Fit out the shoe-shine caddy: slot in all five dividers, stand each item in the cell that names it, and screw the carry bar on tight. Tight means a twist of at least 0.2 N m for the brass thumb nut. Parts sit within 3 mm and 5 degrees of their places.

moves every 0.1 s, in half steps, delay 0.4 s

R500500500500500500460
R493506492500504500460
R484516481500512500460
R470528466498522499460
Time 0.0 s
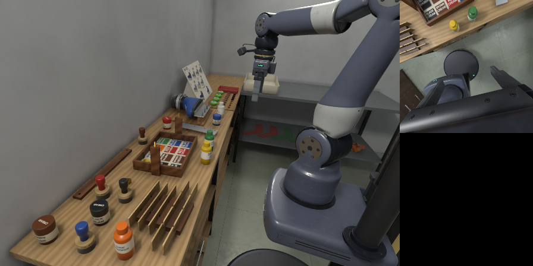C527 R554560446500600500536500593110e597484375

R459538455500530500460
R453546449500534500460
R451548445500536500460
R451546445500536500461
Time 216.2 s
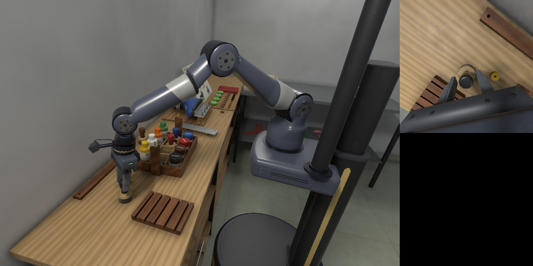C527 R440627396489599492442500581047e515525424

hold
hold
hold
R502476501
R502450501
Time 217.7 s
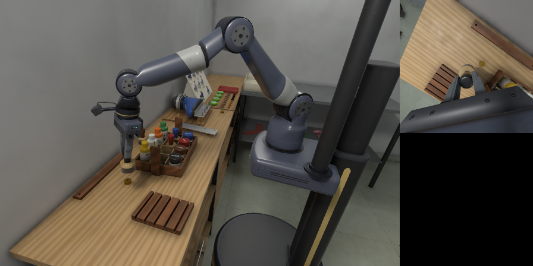C527 R444599404488599492443500582028e526507431

R545460587
R547472589
R539508576
R529548556
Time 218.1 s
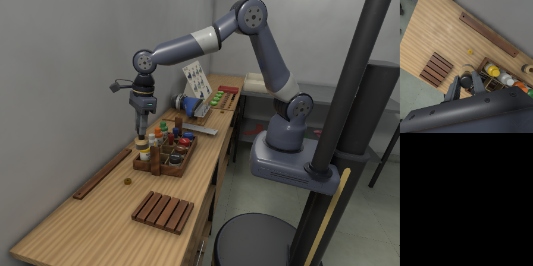C527 R452587422488599492443500582028e537495441

R516582532
R507594510
R502590501
R502578501
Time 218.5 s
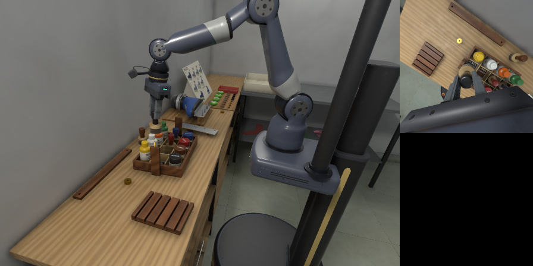C527 R461582440488599492443500582028e545489448

R502554501
R503532500
R503516500
R502508501
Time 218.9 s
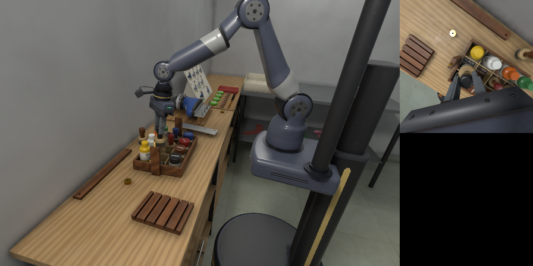C527 R463602444488599492443500582028e538493450

hold
hold
hold
hold
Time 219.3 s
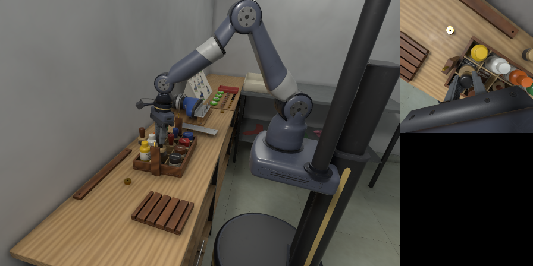C527 R463611444488599492443500582028e534497449

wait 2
R503518500
R501540498
R501550498
R502546501
R502536501500500500500
R502526501
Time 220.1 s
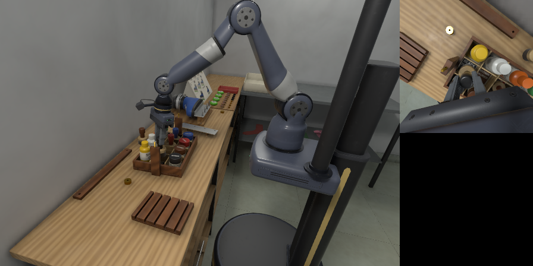C527 R463612444488599492443500582028e533497449

R502514501
R504508501
hold
R502498501
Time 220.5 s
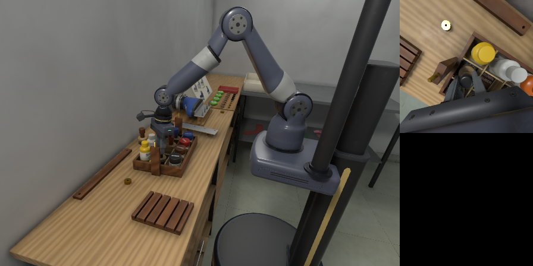C527 R463623443489599492443500582028e528502449

hold
hold
R502498501500500500512
hold
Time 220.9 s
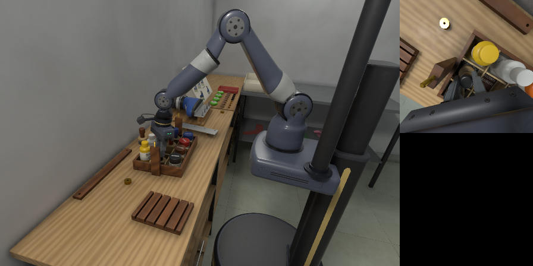C527 R463625443489599492443500582028e526504449

hold
hold
hold
hold
R503476500
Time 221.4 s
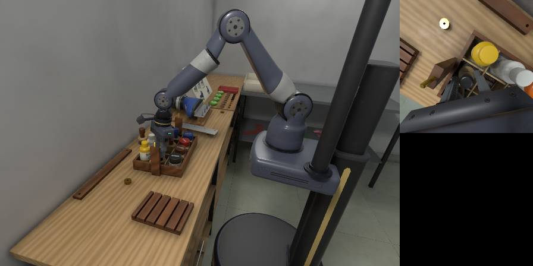C527 R463625443489599492443500582040e526504449

R500450503500500500507
R494426515500506500500
R484420533500514500500
R473438554500524500500
R462466572500534500500
R458486578500538500500
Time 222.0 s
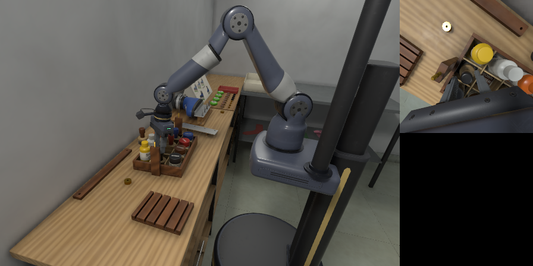C527 R463618444489599492443500582045e529501449

R456496577500536500500
R456500577500536500500
R459502576500536500500
R459500576502536501500
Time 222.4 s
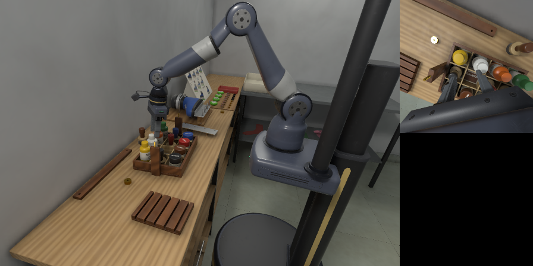C527 R456607456487599495461500592047e532498454

R459502576502536501500
R459504576502536501500
R459508576502536501500
R464516570502532501500
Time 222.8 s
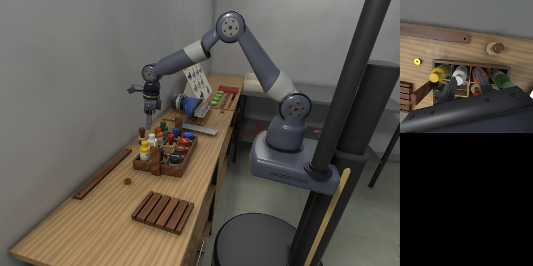C527 R446607473487599498487500599047e526504461

R469524559499528502500
R480528537499518502500
R493524517502508501500
R499516504
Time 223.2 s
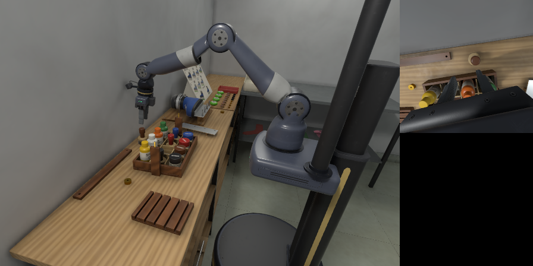C527 R437609489487599502514500599047e520513468

R500508500
hold
hold
hold
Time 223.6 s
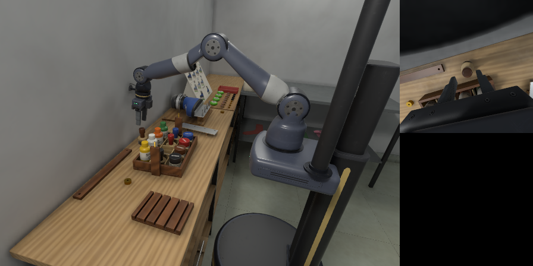C527 R433614496487599504525500597047e516522472

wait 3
R503516502
R503534502
R502544501
R502542501499500502500
R503532500
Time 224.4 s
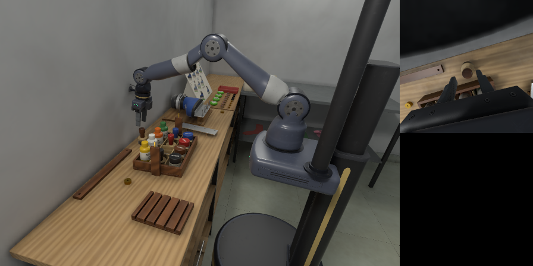C527 R433615496487599504525499597047e515522472

R503522500
R503510500
R502506501
hold
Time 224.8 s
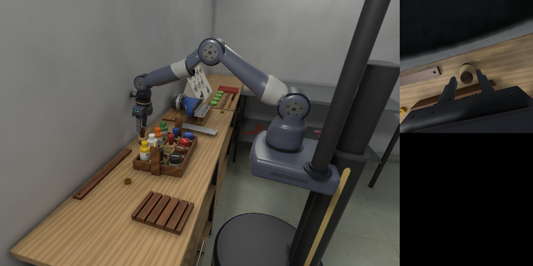C527 R433624497487599504525500597047e513526473

hold
R503498500500500500460
R503498500500500500460
R503498500500500500460
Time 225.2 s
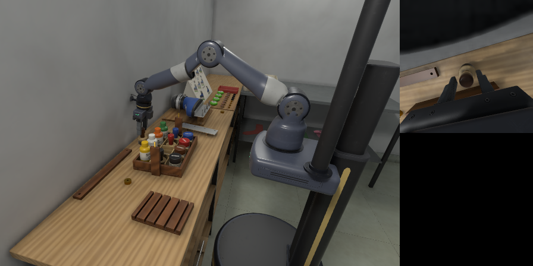C527 R433627497486599503525500597047e512528474

R502498501500500500467
hold
hold
hold
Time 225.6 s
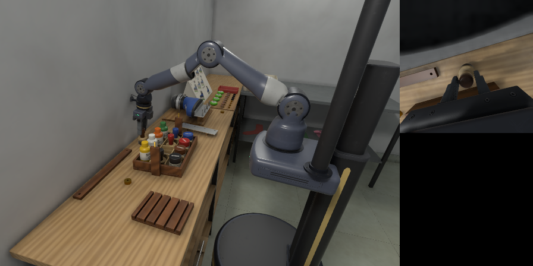C527 R433628497486599503525500597033e512528474

hold
R501472498
R501444498
R502414501
R504400501
R511390491
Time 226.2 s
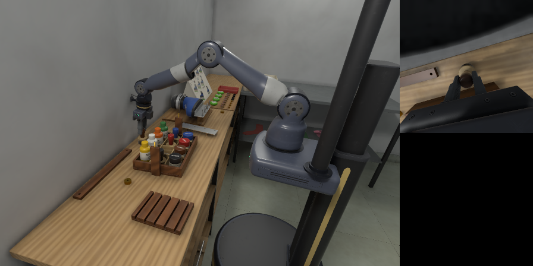C527 R433627497487599503525500597028e512528474

R521398478
R543420457
R564446436
R575466424
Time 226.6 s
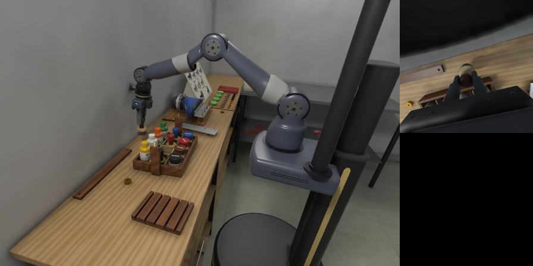C527 R433611497486599504525500597028e516520472

R578478421
R579490422
R579500422
R577520425
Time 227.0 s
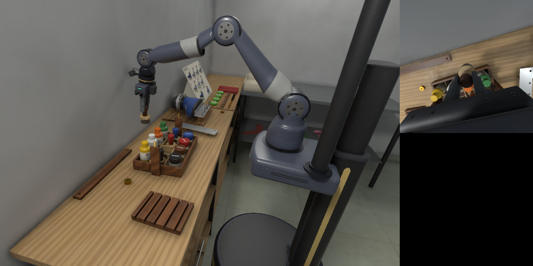C527 R441594488486599504525500597028e527505466

R566540434
R542564459
R519576484
R506564499
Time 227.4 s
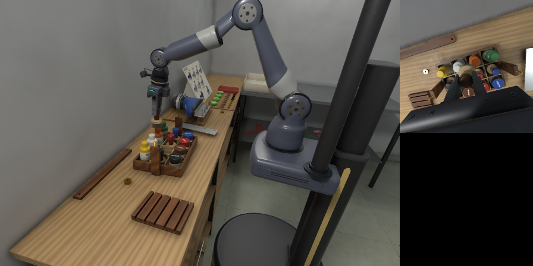C527 R458592470486599504525500597028e540493458

R503538500
R503520500
R502510501
hold
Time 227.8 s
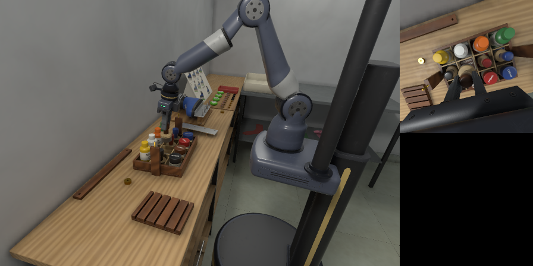C527 R467605461487599504525500597028e540492454

hold
hold
hold
hold
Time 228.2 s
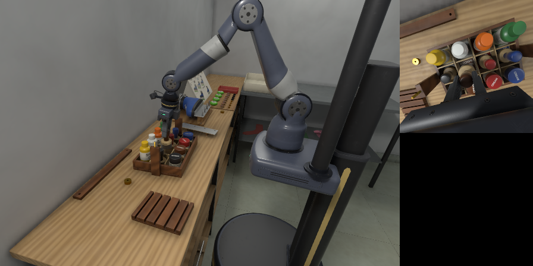C527 R467611460487599503525500597028e537495454

hold
R502518501
R502540501
R502550501
R502546501
R502536501
R502524501
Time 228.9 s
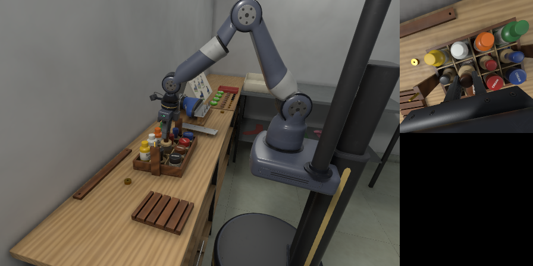C527 R467614461487599503525500597028e536495454

R502514501
R503506500
R503502500
hold
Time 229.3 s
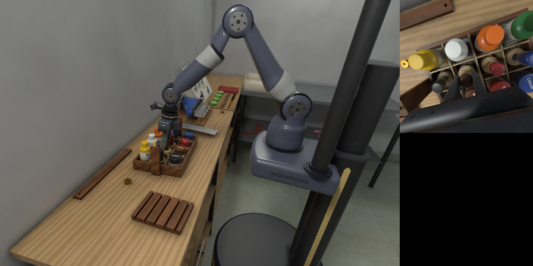C527 R467623461487599503525500597028e530500455

hold
hold
R502498501500500500512
hold
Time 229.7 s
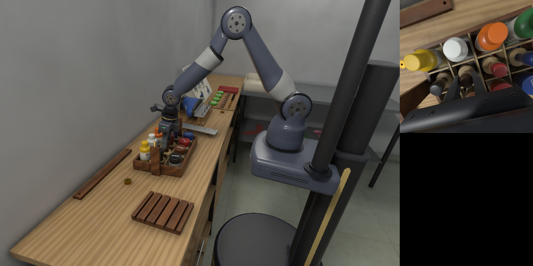C527 R467625461487599503525500597028e529501455

hold
hold
hold
hold
R502476501
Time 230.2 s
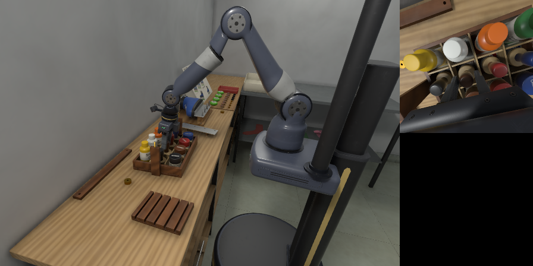C527 R467625461487599503525500597040e529501455

R500452500500498500540
R489436495500486500540
R477436488500476497540
R470454483500468497533
R466476482500466497500
R464490481500464497500
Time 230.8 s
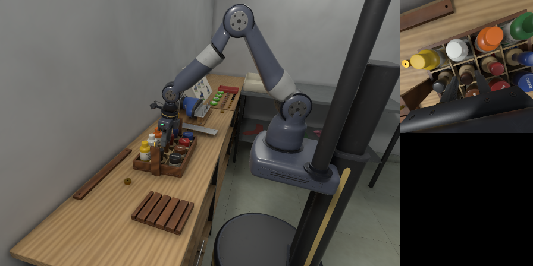C527 R467620461487599503525500597042e531499455

R466496482500464497500
R466498482500464497500
R465498484500464497500
R466498482501464496500
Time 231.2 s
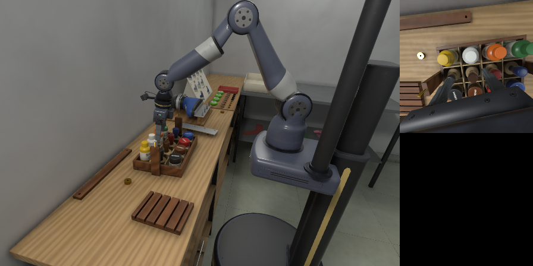C527 R461610457488599501503500600078e533498454

R466498482502464497500
R466498482501464498500
R466498485500466497500
R466498485501466498500
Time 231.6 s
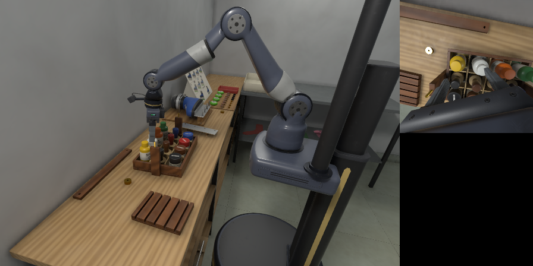C527 R453610453491600498476500597084e527502453

R466498482501464498500
R466498482503464500500
R465498484503464502500
R466496485503466502500
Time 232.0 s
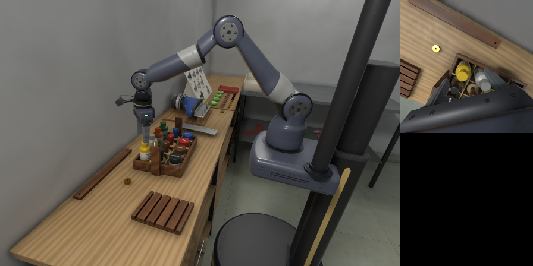C527 R445610449494600497451500587084e522509451

R466496485503464502500
R465500484505464504500
R465500484505464504500
R463504486505466504500
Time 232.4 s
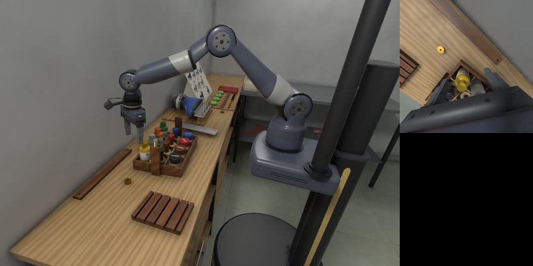C527 R437610446496600497429499570084e516515449

R465512487505466504500
R469528488504470501500
R473542490504476501500
R484556495502486501500
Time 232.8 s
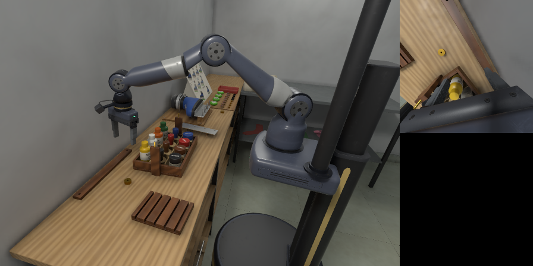C527 R429610442495600499413496549084e512523446

R490566500
R495568504
R498566503
R499548502502500501500
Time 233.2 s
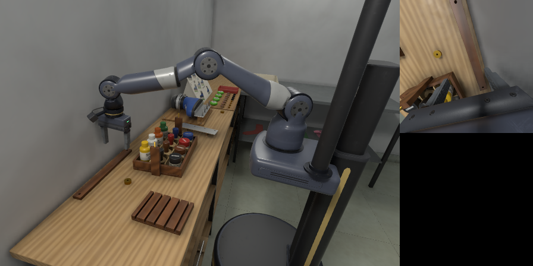C527 R421616439494600502404494528084e507534444

R499530502
R502516501
R502508501
hold
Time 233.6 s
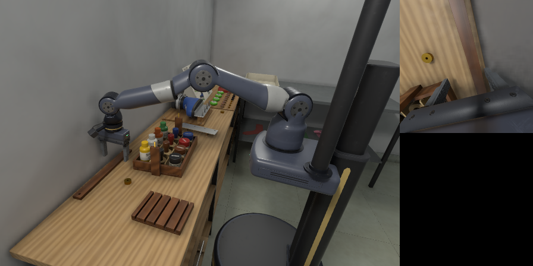C527 R420630439494600501404494526084e503544444

hold
hold
hold
hold
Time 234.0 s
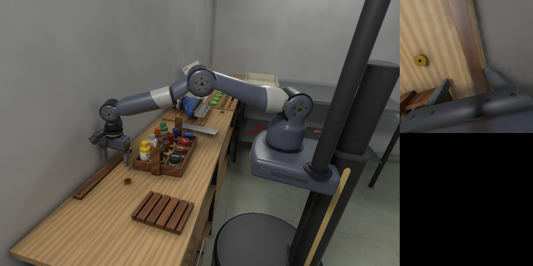C527 R419635439493600502404493526084e503548444

hold
R502500501
R500504503
R499508504
R499508504
R500508503
R502510501
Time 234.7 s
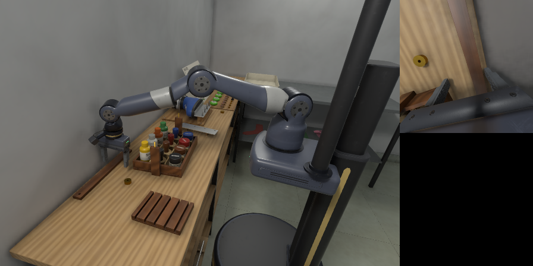C527 R419636439493600502404493526084e503548444

R503510500
R503510500
R502508501
R502508501
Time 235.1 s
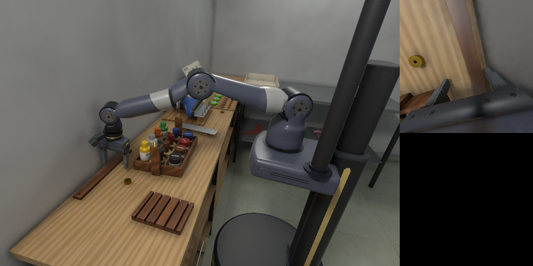C527 R418638440493600502404493526084e502550444

R502508501
R502506501
R502498501
hold
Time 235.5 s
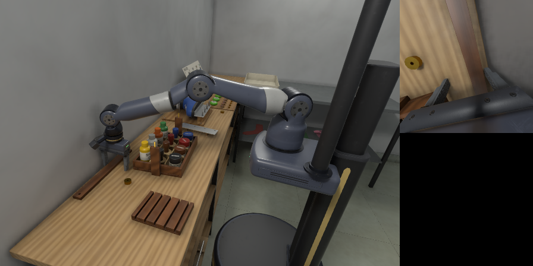C527 R418641440493600502404493526084e502552444

hold
hold
hold
hold
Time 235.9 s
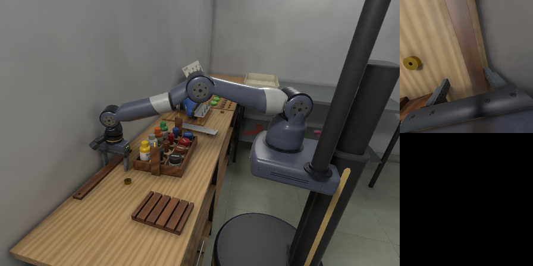C527 R418641440494600502404493526084e502553444

R503498500497498500460
R503498500497498500460
R502498501500500500460
R502498501500500500460
R502498501500500500460
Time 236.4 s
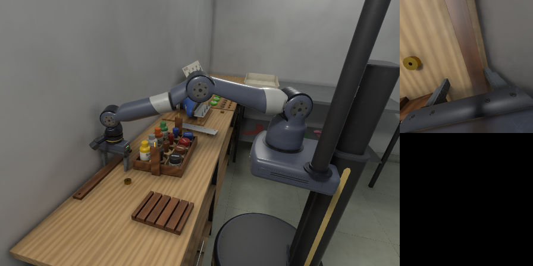C527 R418641440493600502404493526084e502553444

R503498502500500500460
R504498501500500500460
R503498500500500500463
R502498501
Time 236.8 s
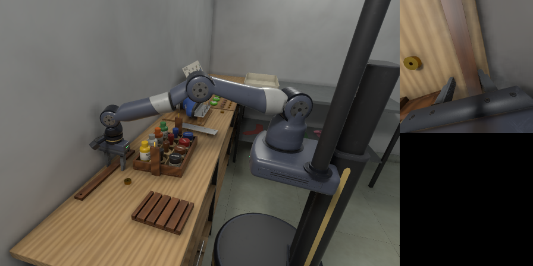C527 R418641440494600501403493525051e502553444

hold
hold
R506474502
R510446500
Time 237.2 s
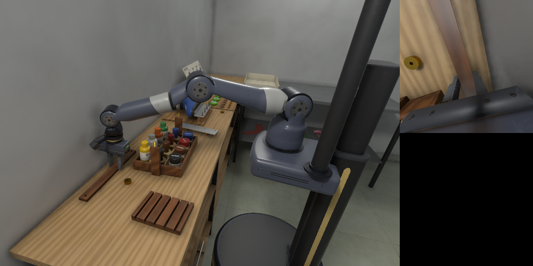C527 R418641440494600501403494525031e502553444

R512416497
R517400497
R525390503
R535396513
R554414532498500496500
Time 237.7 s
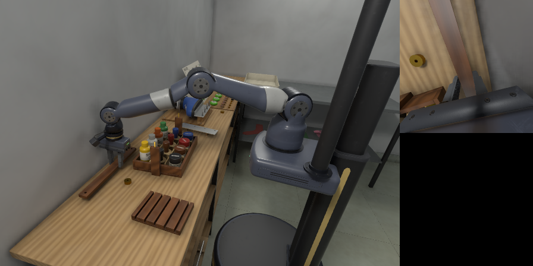C527 R419636440494600501403493525031e503548444

R572434548498498493500
R582452560497498490500
R586462565497498490500
R586470565499498494500
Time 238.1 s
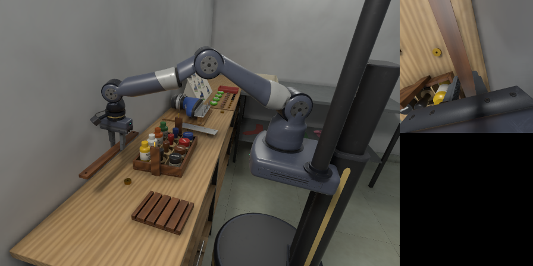C527 R424614440493600501403493525031e509529445

R588472567500498497500
R588476569
R585480570501498498500
R582484565501496498500
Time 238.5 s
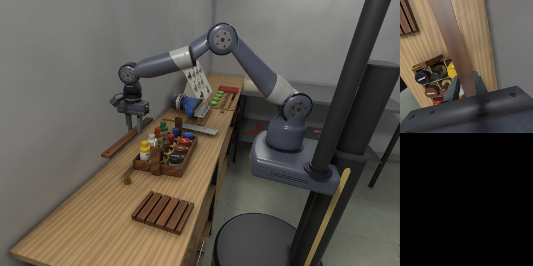C527 R440603452499600499403499524031e519511452

R572488558
R552496541
R529502524500500500500
R515506511
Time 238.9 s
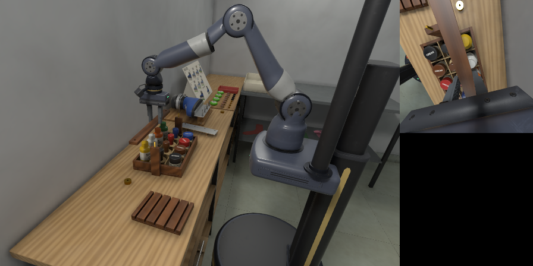C527 R459598467500600499403500522031e532498458

R506506505
hold
hold
hold
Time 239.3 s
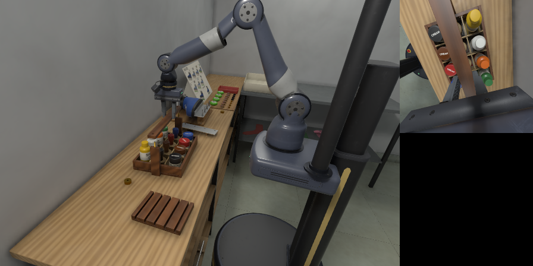C527 R470598476500600499402500521031e540493461

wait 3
R503500500
R503506500
R504508498
R504510498
R506510499
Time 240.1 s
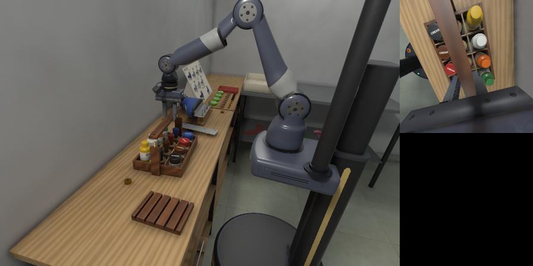C527 R470599476500600500402500521031e540493462

R504510501
R502508501
R502510501
R502510501
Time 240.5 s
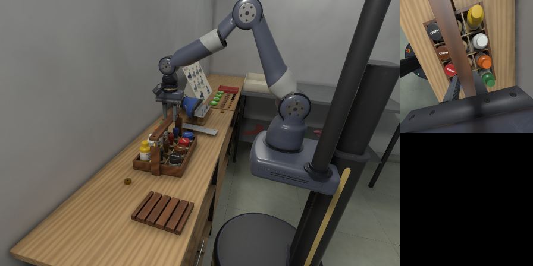C527 R471600476500600500402500521031e539494462

R503508500
R503508500
R503510500
R502510501
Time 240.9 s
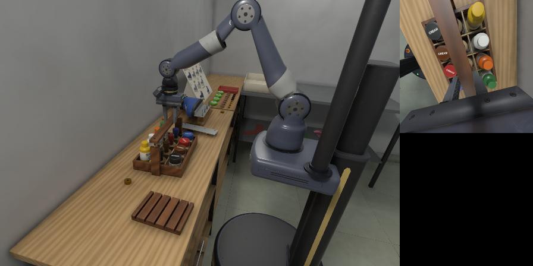C527 R471603476500600500402500521031e538494462

R502510501
R502510501
R503510500
R503508500
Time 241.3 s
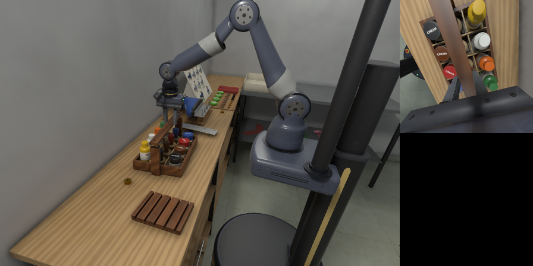C527 R471605476500600500402500522031e537495462

R502506501
hold
hold
R503500500500500500513
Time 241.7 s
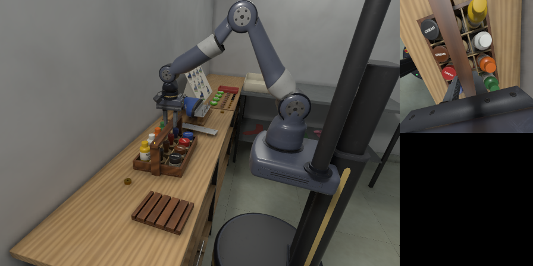C527 R471608476500600500402500521031e536496463

hold
hold
R502500501
hold
